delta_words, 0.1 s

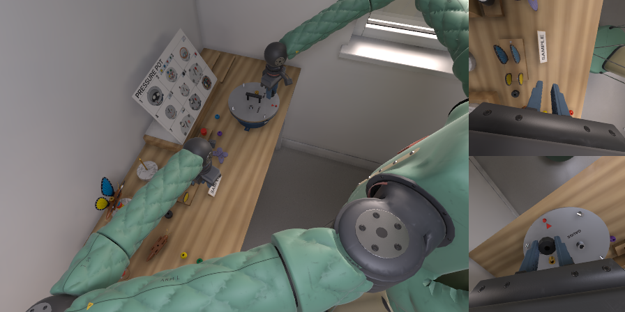R 125 915 849, 0 100 0, -64 0 -77, 30. L -135 893 416, 0 100 0, 82 0 -57, 18. Base. Camera 1073, -4 86 50, 100 4 0

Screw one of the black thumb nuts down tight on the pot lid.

R right 16 down 3 away 44 ccw 9 close 30 L right 0 tipaway 0
